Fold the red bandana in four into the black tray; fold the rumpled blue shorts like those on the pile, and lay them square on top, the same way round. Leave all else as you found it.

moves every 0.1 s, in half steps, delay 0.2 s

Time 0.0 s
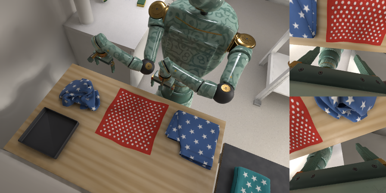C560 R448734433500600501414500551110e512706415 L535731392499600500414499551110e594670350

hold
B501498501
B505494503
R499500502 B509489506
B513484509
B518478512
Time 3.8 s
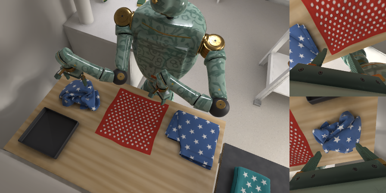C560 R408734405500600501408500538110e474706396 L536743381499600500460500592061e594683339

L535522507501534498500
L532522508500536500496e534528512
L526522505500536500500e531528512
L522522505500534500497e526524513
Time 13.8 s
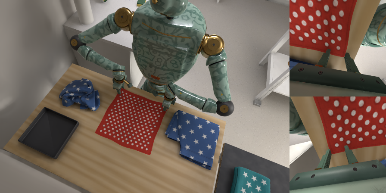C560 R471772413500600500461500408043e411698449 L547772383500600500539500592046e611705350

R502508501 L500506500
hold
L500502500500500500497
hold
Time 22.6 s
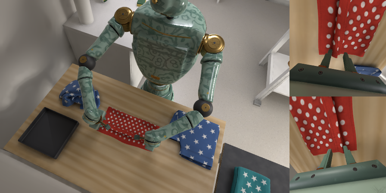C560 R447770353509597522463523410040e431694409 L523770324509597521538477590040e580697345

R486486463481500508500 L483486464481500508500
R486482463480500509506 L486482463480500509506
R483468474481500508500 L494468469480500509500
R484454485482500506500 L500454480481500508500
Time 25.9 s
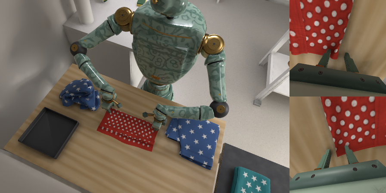C560 R457774380500600500461500408044e415696433 L531773350500600500539500592044e602701347

R498502496500500500493 L498502496501500498493
R497502495 L498502493
R496502492500500500492 L498502493500500500492
R496502492 L497502490
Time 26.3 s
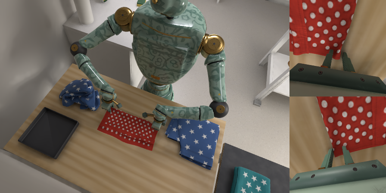C560 R457774379500600500461500408029e415696433 L531773349500600500539500592030e601701346

R498502493500500500493 L497502490502500501493
R496502492 L496502492
R496502492502500501495 L498502493501500498494
R496502492 L498502493
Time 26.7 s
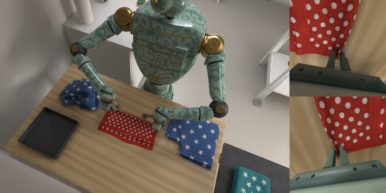C560 R456774377500600499461499408014e415696432 L530773347499600500539500592015e601701346

R496502492501500498495 L499504492500500500495
R497502495501500498495 L499504492500500500495
R497502495500500500500 L499502494
hold
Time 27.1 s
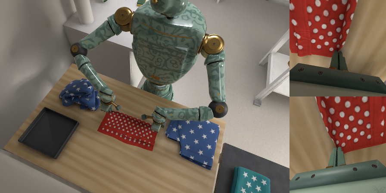C560 R456774376500600500462501408002e416696431 L530773346500600501539500592002e600701346

hold
hold
hold
hold
hold
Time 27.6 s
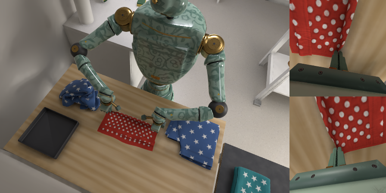C560 R456774376500600500462500408002e416696431 L530773346500600501539500592002e600700346

R498482499 L500484497
R498462496 L499464494
R496440492 L497442490
R494426488 L496428486
R492422481 L492422481
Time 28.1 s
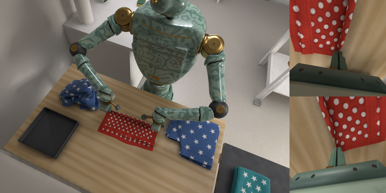C560 R455769375500600500462500408002e414692431 L529768345500600501539500592002e600697344

R490424477499500502500 L490424477497500500500
R487426472495500503500 L488428470493500502500
R486426466492500504500 L484428465490500503500
R484430459489500504500 L483432461489500504500
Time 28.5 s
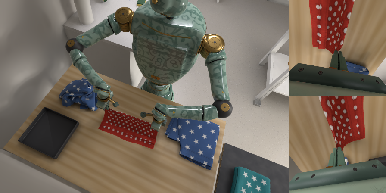C560 R453750370499600498462498408002e412683429 L527750339499600498539503592002e600687341

R480436454489500504500 L482436455489500504500
R482444455492500504500 L482444455492500504500
R484452462492500504500 L483452461493500502500
R488464470 L488464470493500502500
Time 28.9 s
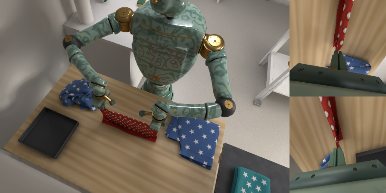C560 R449736360496600491462490408002e412677426 L523736330496599491539510592002e598679339

R491476480496500502500 L492474481
R496488489 L496486489
L500496497499500502500
hold
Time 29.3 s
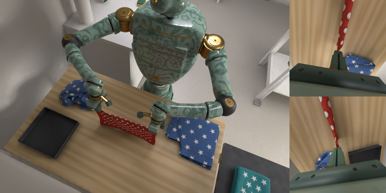C560 R447731355495599488462487409002e413674424 L521730325495599488538513591002e596676338

R500498503 L502500501
hold
hold
hold
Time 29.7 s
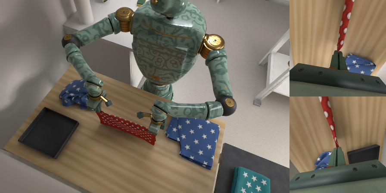C560 R447730355495599488462486409002e413674424 L521730325494599487538514591002e597676338

hold
hold
hold
hold
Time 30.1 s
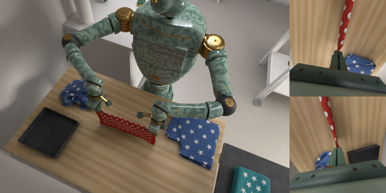C560 R447730355495599488462486409002e413674424 L521730325494599487538514591002e597676338

hold
hold
hold
hold
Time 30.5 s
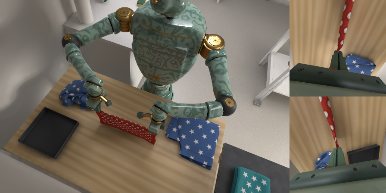C560 R447731355495599488462486409002e413674424 L521730325494599487538514591002e597676338

hold
hold
hold
R505512509499500502500 L503512510498500499500
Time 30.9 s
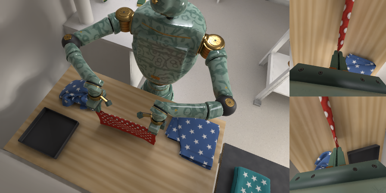C560 R447731355495599488462486409002e413674424 L521730325494599487538514591002e597676338

R508526519497500500500 L508524519497500500500
R512538530497500500500 L514536531
R516544538497500500500 L517544539497500500500
R518548542497500500500 L519550543497500500500
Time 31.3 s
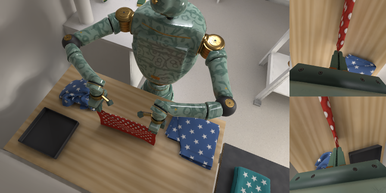C560 R449737360494599486462485409002e412677427 L523737330494599486538515591002e598679339

R517548544 L518548542
R518548545499500502500 L518548542499500502500
R518548545 L519548543
R519548543497500500500 L520548546497500500500
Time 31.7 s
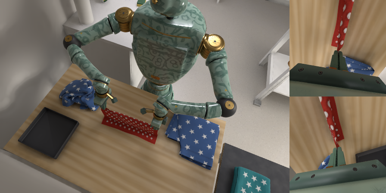C560 R452746368494599485462483409002e410683432 L526746338493599485538517591002e602685340

R518546545497500500500 L518546545
R518546545 L520546546497500500500
R520546546499500502500 L520544546
R520544546 L521544547
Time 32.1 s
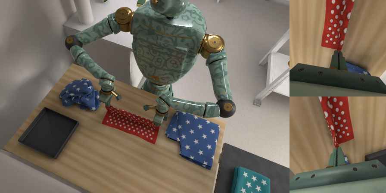C560 R456757378493598483462482409002e410688437 L530757348493598483538519591002e605692343

R518540548497500500500 L521542547499500502500
R519540550497500500500 L522538550
R522536550 L522534550497500500500
R521530547499500502500 L520530549
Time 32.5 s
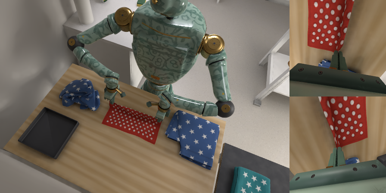C560 R461767389493598481462480410002e411694443 L535767359492598482538520590002e607699346

R518522542 L517524544
R513516536 L514516534
R509510525 L510510523
R506506512 L506504512
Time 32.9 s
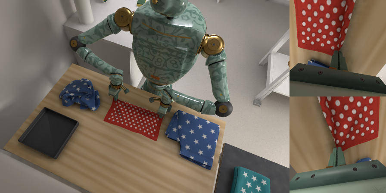C560 R464771397492598481462479410002e411698447 L539771367492598481538521590002e608704349

R502502504 L502502504
hold
hold
R502500504500500500518 L503498505500500500518
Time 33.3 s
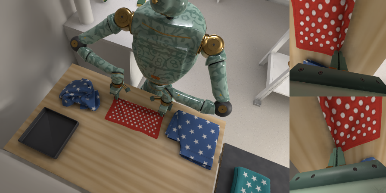C560 R465772399492598481462479410002e411698447 L539772369492598481538521590002e608704350

R504500511500500500540 L506498512500500500540
R508498519504500498534 L508498519504500498534
R508494522508500496510 L508496519507500498510
R506486515512500494500 L506486515511500496500
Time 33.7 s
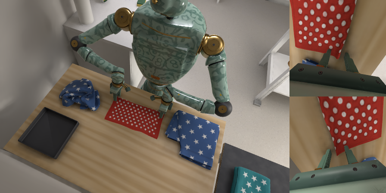C560 R466772402493598483462481409052e411698448 L540772371493598483538519591053e609705350

R503474505515500494500 L502474507516500492500
R497452490518500494500 L496452492519500492500
R490436477518500494504 L490436477518500494504
R488436470514500496500 L488436470514500496500
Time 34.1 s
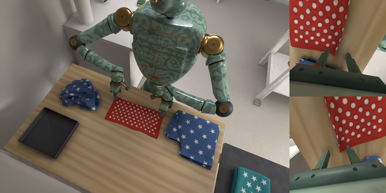C560 R466766402497600492462492408052e410694446 L541766372497600493538508592053e608700347

R490450471508500496500 L488450473509500495500
R495472483505500497500 L494472482
hold
R500498500
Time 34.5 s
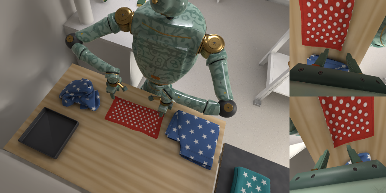C560 R464756397500600500462500408056e409688441 L538755367500600500539500592057e606692343

hold
R500500500500502500500 L500498500500498500500
R507500495500508500500 L504490498500494500500
R517500488500516500500 L511480496500488500506
R525500481500526500500 L518472494500480500500
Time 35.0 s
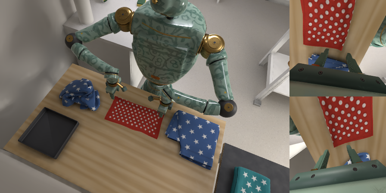C560 R465756396500600500459500409056e409688440 L539755366500600500537500593057e607691343

R530500475500532500500 L523466493500474500504
R532498472499536502500 L526462490500472500500
R531498474499536502500 L526462490500472500504
R531498474500534500500 L526464490500472500500
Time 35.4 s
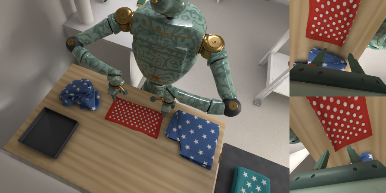C560 R471756391500600500440500420056e413689432 L543748364500600500520500598067e612685342

R531500474500534500497 L526466490500474500504
R530500475500536500497 L526468490500474500500
R530498475500536500500 L527470491500472500504
R530498475498534499500 L529470490501472498500
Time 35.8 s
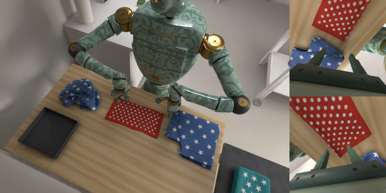C560 R477756385500600500421500439053e417690423 L549740362499600500500500600075e619679343

R528500474498534499500 L530472488501472498504
R527500475500536500500 L527476488500472500500
R527500475500536500500 L527478488500474500503
R527504475500534500500 L526480490500474500500
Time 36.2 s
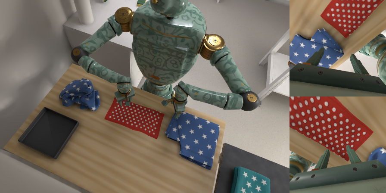C560 R483756380500600500409500459053e422690416 L555735360500600500480500598083e626673345

R527508475498534499500 L526480490500474500504
R527512475498534499500 L527482491500474500500
R527514475500534500500 L529482490500474497503
R525516474500536500500 L529484490500474497500
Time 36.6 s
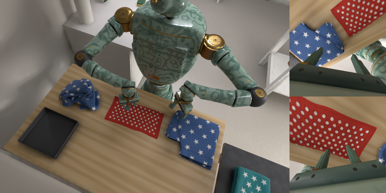C560 R489757375500600500401500485053e428691410 L560730357499600500461500592090e633670349

R523518477499536502500 L527484488500474500504
R520518481497534500500 L529484490500474500500
R517518485498534499500 L530484488500472500503
R510520490500532500500 L530484488500472500500
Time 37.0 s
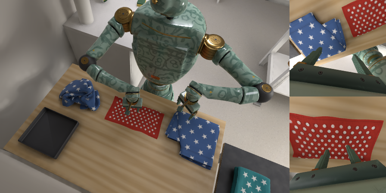C560 R495762369500600500401500515053e434693406 L567726354500600500442500581097e640667353

R507524495500526500500 L533484488500472500505
R504530498498516499500 L537484486500470500500
R503534500498508499500 L540484485500466500504
R502532501500504500500 L538486484500468497500
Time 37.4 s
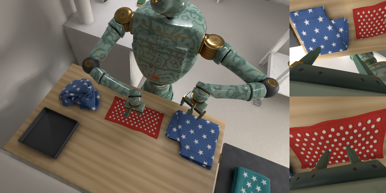C560 R496767367500600500406500534053e437696405 L575723351499600500425499566105e647665359

R500528500 L534490486500474497500
R499520502 L526494490500480500500
R500512500 L518494494500486500500
L508496499500492500500
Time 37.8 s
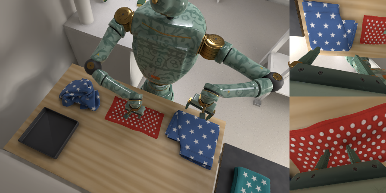C560 R497774367500600501407500536053e439700406 L582721348500600500413500549109e653664365

hold
R499502502500500500497 L500500500
hold
hold
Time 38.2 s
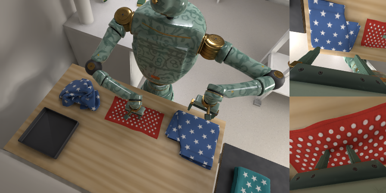C560 R497774367500600500407500536053e439700406 L583721348500600500411500546109e653664366

R500500500500500500508
hold
hold
hold
hold
